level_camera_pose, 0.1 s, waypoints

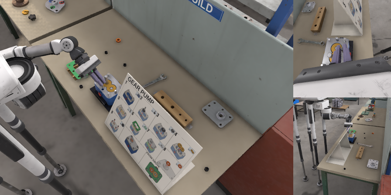R -183 872 683, 62 64 -46, -59 -1 -81, 8. Base. Camera 998, 3 82 57, 100 -3 0
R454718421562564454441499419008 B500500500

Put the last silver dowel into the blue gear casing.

R454719421561564454441499420000
